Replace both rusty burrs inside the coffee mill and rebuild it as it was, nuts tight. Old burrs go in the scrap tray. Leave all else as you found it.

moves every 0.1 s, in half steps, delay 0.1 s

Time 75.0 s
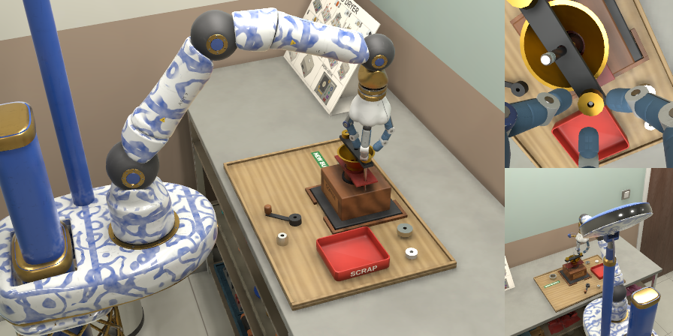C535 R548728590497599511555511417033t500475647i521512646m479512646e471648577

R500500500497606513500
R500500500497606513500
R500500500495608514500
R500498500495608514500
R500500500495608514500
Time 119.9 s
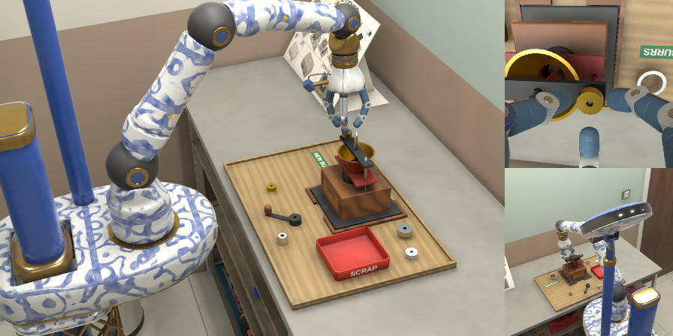C535 R540728617503599489542509590034t500475647i521513647m479513647e468648587

R500500500503608489500
R500500500503608489500
R500500500503608489500
R500498500503608489500
R500498500503608487500
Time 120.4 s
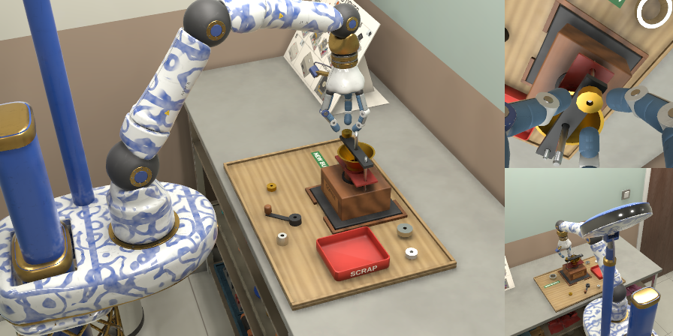C535 R540728617503599488599498510034t500475647i521513647m479513647e466648592

R500500498503608487500
R500500498503606487500
R500500500503606489500
R500500500503608489500
R500498500503608487500
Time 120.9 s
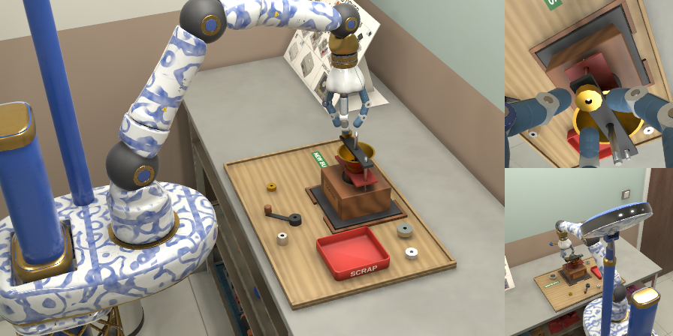C535 R540728617503599488559489420034t500475647i521513647m479513647e464649597

R500498500503606487500
R500500500503608487500
R500500500505608486500e494502510
R498502500505606488500
R500506498503606489500
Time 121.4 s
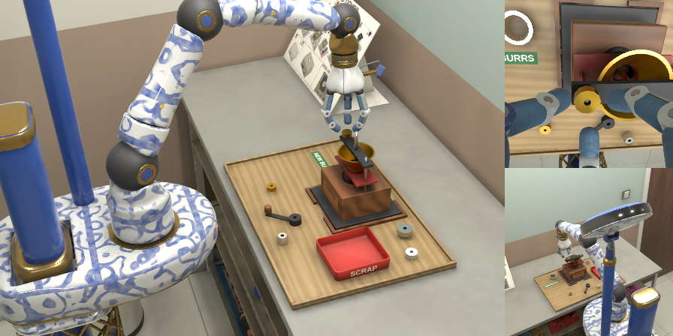C535 R540728617504599489461491408034t500475647i521513647m479513647e462649600

R500514500501604489500
R500520500501594489500
R500522498502570491500e492512533
R500516500503544495500e486520549
R500506502501522498500e490518540
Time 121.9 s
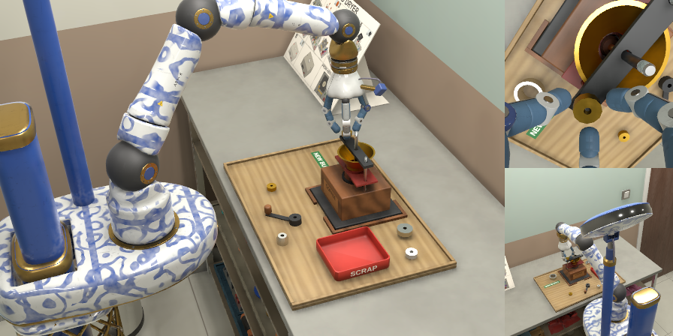C535 R540732617503599489406499466034t500475647i521513647m479513647e460653609

R500500502500506498500
hold
hold
Rt500503500i497498500m503498500
Rt500505500i495497500m505497500
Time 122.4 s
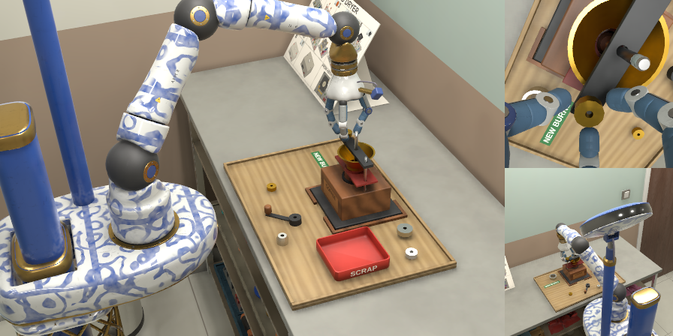C535 R540733617504599489404500472033t500475647i521512647m479512647e460654611

Rt500505500
Rt500505500i495497500m505497500
Rt500505500i495497500m505497500
Rt500501500i499499500m505497500
Rt500503498i495497497m504497497
Rt500508496i490494494m509494494
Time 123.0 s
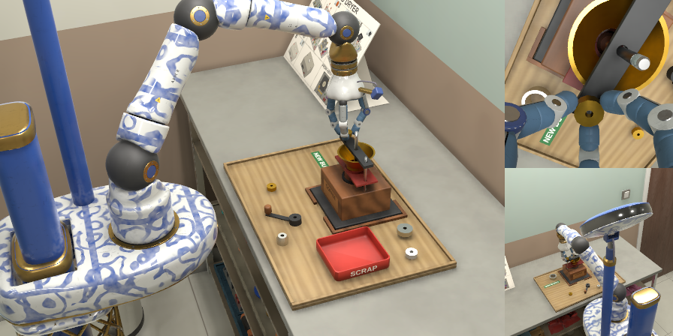C535 R540733617504599489404500472022t500480647i517510648m485509648e460654611

Rt500511495i486492492m512493492
Rt500508497i490494495m510495495
R500500500500498500500
R500498500499484502500i490493495
R500498500499464504500t500508496m510495495
R500500498498436507500i489493494
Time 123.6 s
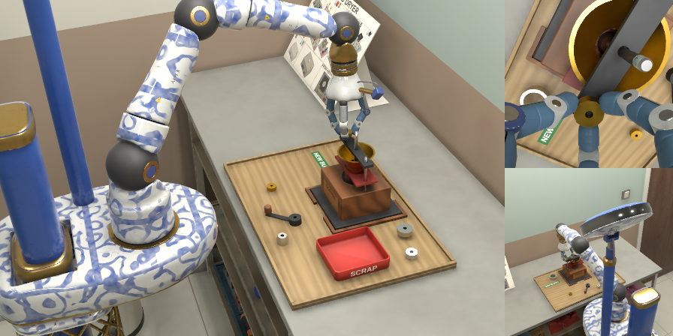C535 R540733617503599488407499463020t500482646i516510647m485509646e460654611

R500498498496412509500i489492494m511494495
R500498500497398511500t500509496i488492493m512494494
R500498500497390513500t500510496i487491493m513493493
R500498500497388513500t500510496m514493493
R498498500497390513500i486491493
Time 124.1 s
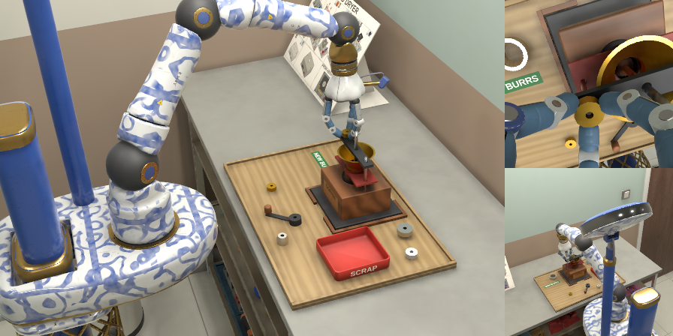C535 R540733617504599488471490405020t500482646i515509646m485509647e462651604

R498498500495388514500m514492492
R500500500495388512500
R500500500497390513500
R500498500497388513500
R500500500497388513500
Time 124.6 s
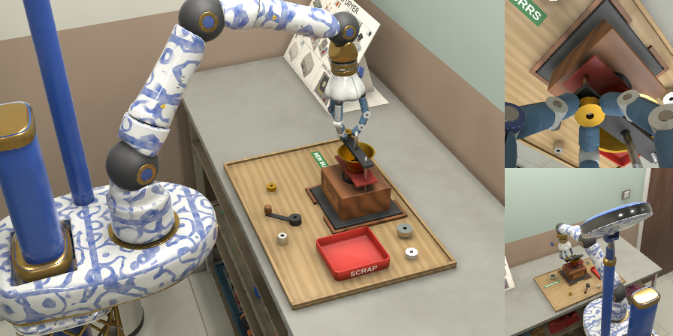C535 R540733617503599488570489429019t500483646i515510647m485509647e464649598

R498500500497388513500
R498500500495388514500
R498500500495388512500
R498500500497388513500
R498498500495388514500i489490493m516494492
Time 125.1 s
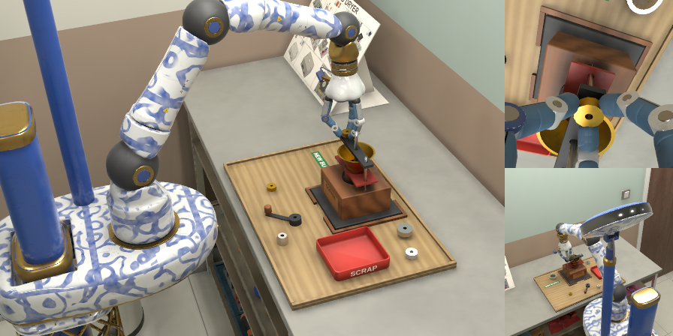C535 R540733617504599489596499528019t500483646i514510646m484508647e467649593

R498500500495390514500
R498500500497388513500
R498500500497388511500
R498500500495388512500
R498500500495388514500
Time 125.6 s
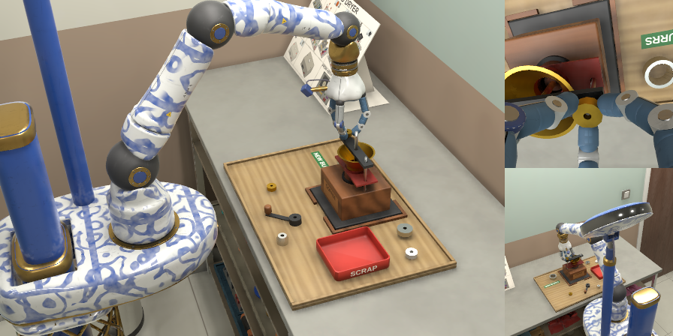C535 R540733617504599489522510597019t500482646i514508646m484509647e469649588

R500500500497388513500
R498498499497388513500t500511495i489493495
R498498499495388512500
R498500500495390512500
R498500499497388511500i487493494m514493493
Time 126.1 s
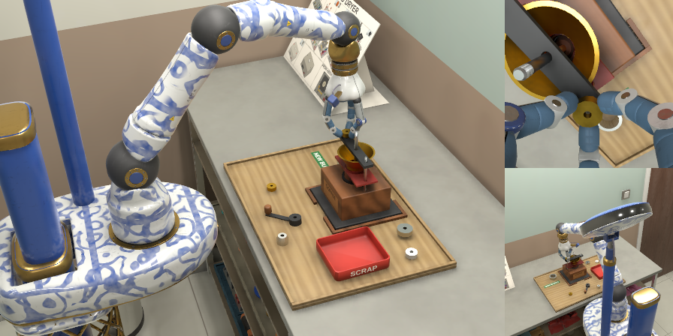C535 R540733617504599488425510565019t500481647i516508646m486509646e472650583

R500500498497388513500
R500500498497390513500
R500500500497394511500i486494493m512493494
R500498500496402509500
R500494500498426509500
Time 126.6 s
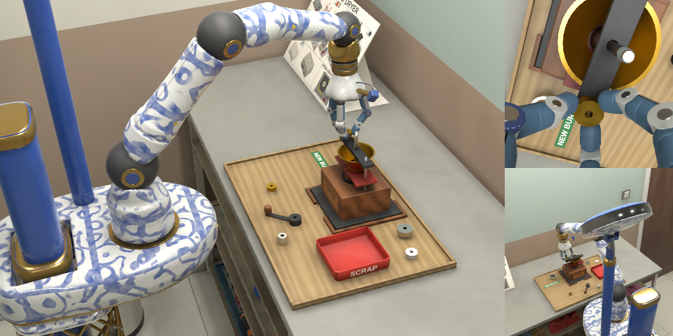C535 R540733617504599488405500468019t500482646i516508647m487509646e475651578

R500492498500452506500e514510474
R500492498499476502500i485494492m512491493e514510474
R500494498e507504486
R500496500
hold
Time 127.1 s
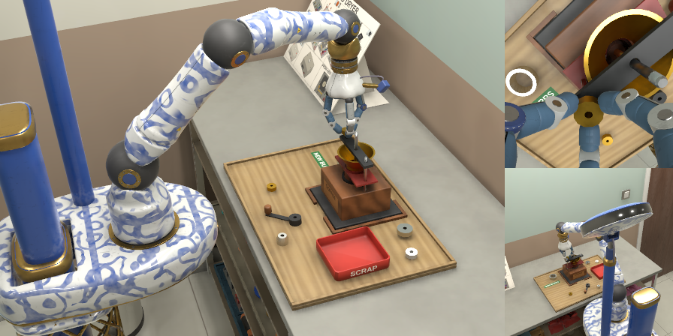C535 R540731617504599488420496441019t500482646i515508646m486509646e477652574

R500498500
hold
hold
hold
R500494500502504500500
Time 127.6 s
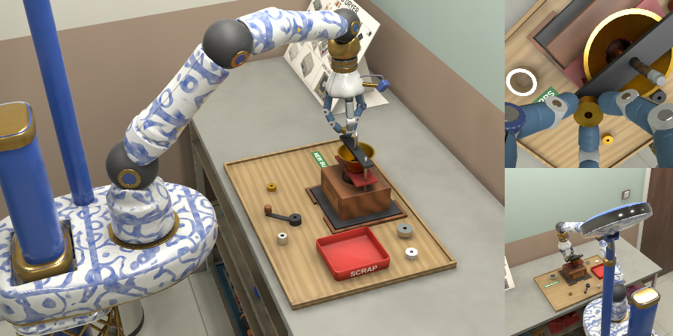C535 R540731617503599488419496441019t500482646i515508646m486508646e477652574

R496488501502510500500
R484484508501530498500
R466486519503552497500
R444500533505566497500
R428516543505574497500
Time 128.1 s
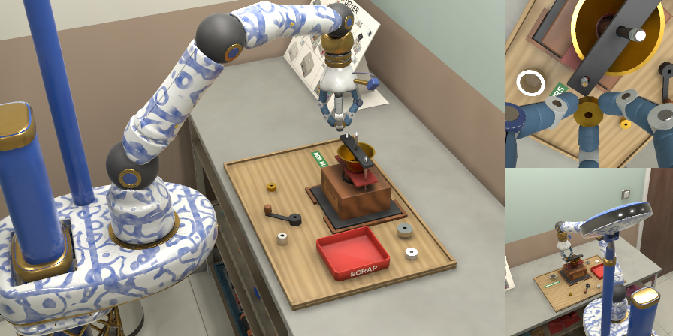C535 R533729621502599490404500473019t500482646i515508646m486508646e472648576

R420528549503572497500
R415536548504566499500
R417544548504560499500
R423550545504558499500
R427560544504556499500
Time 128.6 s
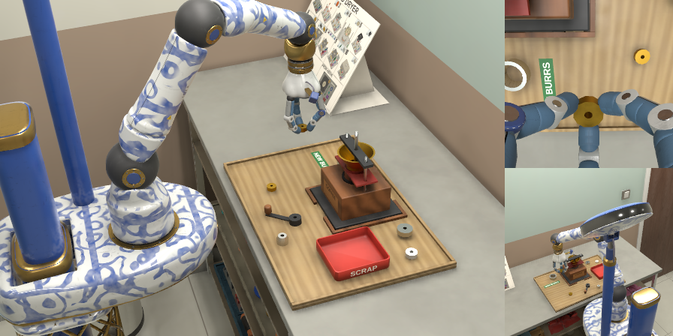C535 R511740635500600493406503534019t500482646i515508646m485508646e463644582

R431568538502554501500
R441576534502554501500
R452582529502554500500
R464586522502550500500
R475584515502544501500
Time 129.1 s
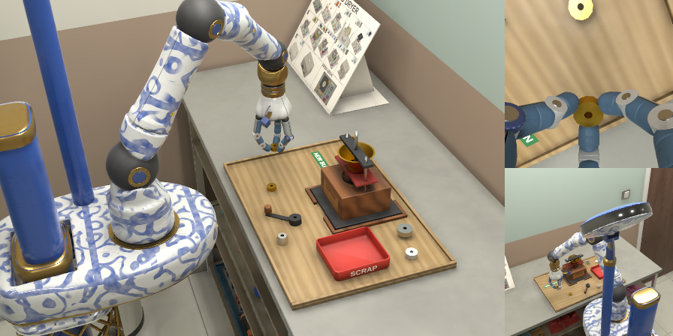C535 R496762643498600496434502575019t500482646i515508646m485508646e465647593

R487568507502532501500
R494548501500518500500
R498528500500508500500
R500514500
hold
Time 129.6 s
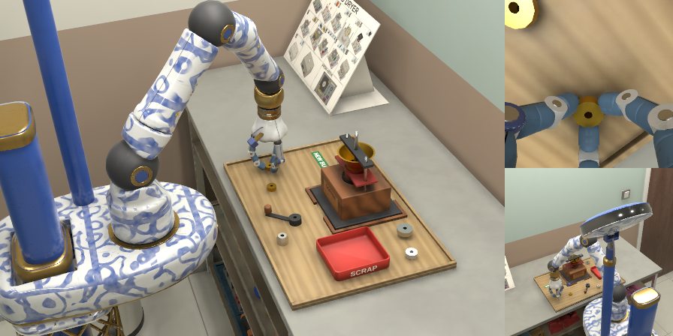C535 R494774645497600497448501585019t500482646i515509646m486508646e469652598

hold
Rt500508496i490495495m509494495
R500500500t500503499i496498499m503498499
Rt500499500i501500500m499500500
R500498500t500499500i501501500m499501500
Rt500498500i501501500m499501500
R500494500t500498500i502501500m498501500
R500478498500502500500t500494500i505503500m495503500
R501460498500506500500t500492500i507504500m492504500
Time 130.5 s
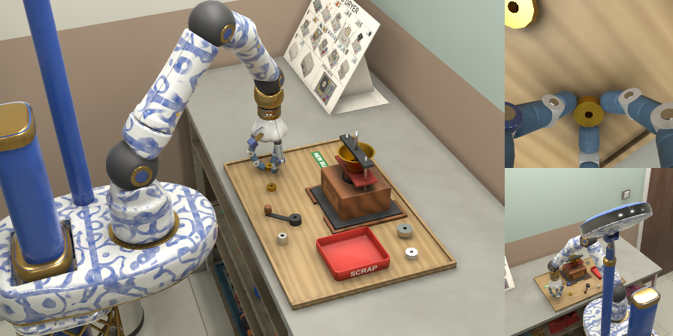C535 R494772645497600497448501585025t500479647i518510647m483510646e468651597

R505436495500516498500i506504500m493504500
R511416493500528498500
R517404487500536500500
R526402481500542500500
R536406472500546498500
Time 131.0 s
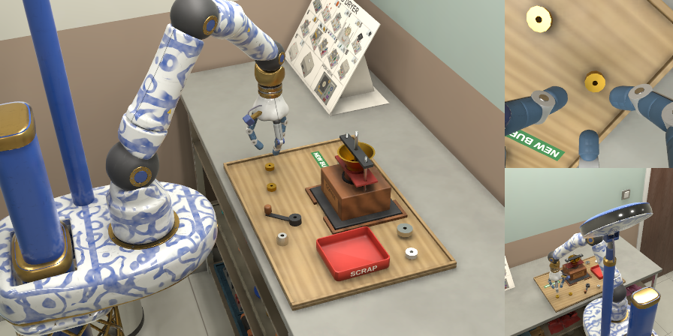C535 R497752642498600498470501595041t500471647i524514647m476514646e457642589

R546412463498548499500
R556420455498550500500
R565430448500550500500
R571440445500552498500
R576452441500552498500
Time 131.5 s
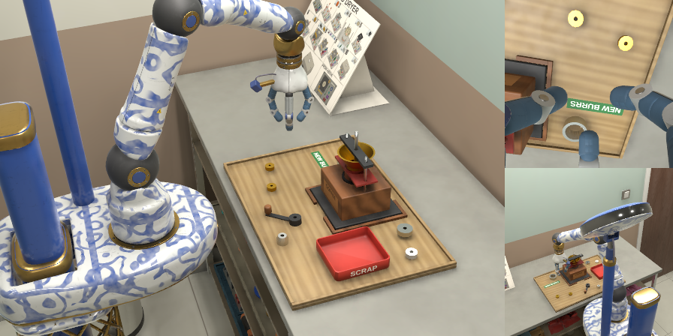C535 R511729631498600499516501599041t500471647i525514647m475514646e454639583

R579462438500554498500
R583472436500558498500
R585482435500562498500
R583492436500568498500
R574502442500574498500
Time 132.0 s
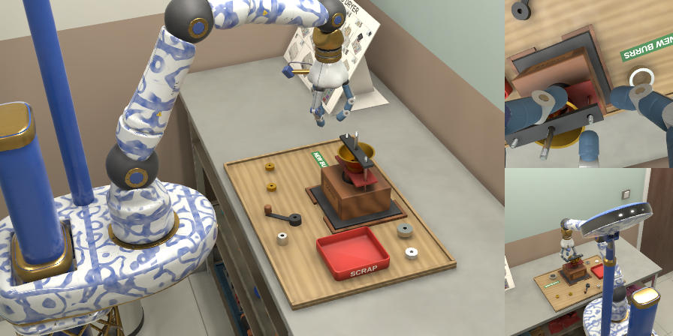C535 R534721614499600500566501575041t500471647i525514647m475514646e463643581

R562510451500576498500
R541512467500562498500
R520510482500542498500
R509506494500520498500
hold
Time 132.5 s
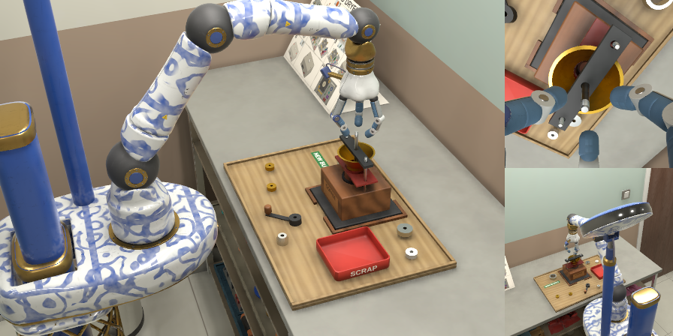C535 R545723604500600500596500529041t500471647i525514647m475514646e469647581

R500500500
hold
hold
hold
R500508500t500501500i499500500m501500500
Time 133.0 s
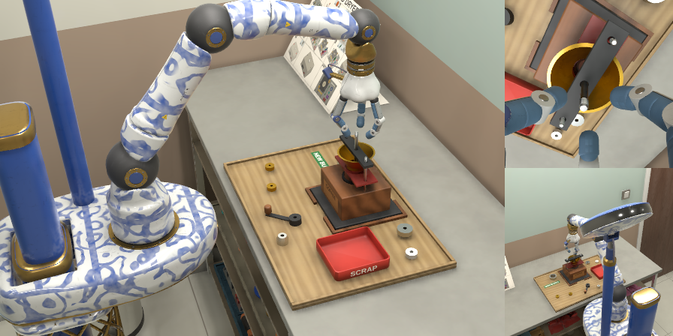C535 R546724604500600500596500529041t500471647i525514647m475514646e469647582

R500520500
R500534500
R500544500500498500500
R500544500
R500538500
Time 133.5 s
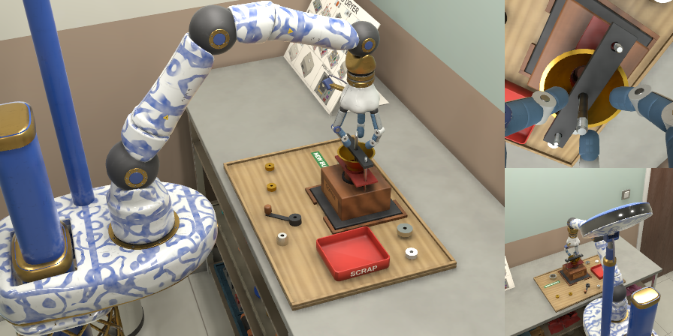C535 R546733604500600500596500530039t500472646i524514647m476514646e471649582

R500526500
R500514500
hold
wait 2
Rt500505500i495497500m504497500
hold
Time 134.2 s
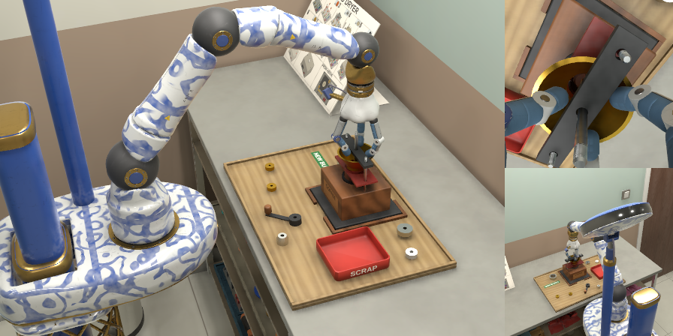C535 R546737604500600500596500530039t500472646i524514647m476514646e472649582

Rt500505500i495497500
Rt500499500i495496500m499500500
Rt500499500i495496500m499500500
Ri494496499
Ri494495499
